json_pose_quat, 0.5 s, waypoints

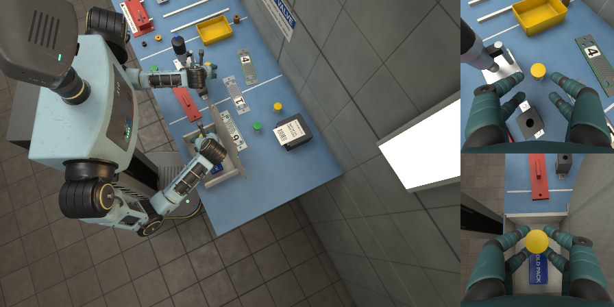R 308 37 133, -21 50 -84, 92 39 0, 19, tips 19 -18 131, 19 17 130, -19 13 131, -19 -14 131. L 310 375 94, 8 65 -75, 99 -13 0, 40, tips 19 28 131, 19 -28 131, -19 -28 131, -19 28 131. Base. Camera 403 -325 1180, 1 28 -96, 100 -3 0
{"right": {"position": [0.308, 0.037, 0.133], "rotation": [0.235, -0.529, -0.801, -0.154], "gripper": 0.019, "thumb": [0.019, -0.018, 0.131], "index": [0.019, 0.017, 0.130], "middle": [-0.019, 0.013, 0.131], "ring": [-0.019, -0.014, 0.131]}, "left": {"position": [0.310, 0.375, 0.094], "rotation": [0.232, -0.705, -0.616, -0.263], "gripper": 0.040, "thumb": [0.019, 0.028, 0.131], "index": [0.019, -0.028, 0.131], "middle": [-0.019, -0.028, 0.131], "ring": [-0.019, 0.028, 0.131]}, "base": [0.000, 0.000, 0.000]}

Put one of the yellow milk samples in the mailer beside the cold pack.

{"right": {"position": [0.307, 0.042, 0.109], "rotation": [0.238, -0.521, -0.805, -0.156], "gripper": 0.004, "thumb": [0.019, -0.016, 0.130], "index": [0.019, 0.013, 0.130], "middle": [-0.019, 0.012, 0.130], "ring": [-0.019, -0.013, 0.130]}, "left": {"position": [0.310, 0.374, 0.095], "thumb": [0.019, 0.029, 0.132], "index": [0.019, -0.028, 0.132], "middle": [-0.019, -0.028, 0.132], "ring": [-0.019, 0.028, 0.132]}}
